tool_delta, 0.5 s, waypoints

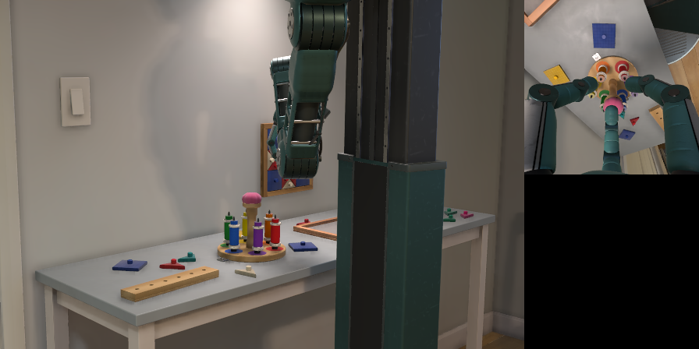R 78 231 1838, 0 100 0, -31 0 -95, 40, tips 0 -29 152, 24 14 152, -24 14 152. Base. Camera 481, 0 15 99, 100 -1 0

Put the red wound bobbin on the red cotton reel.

done
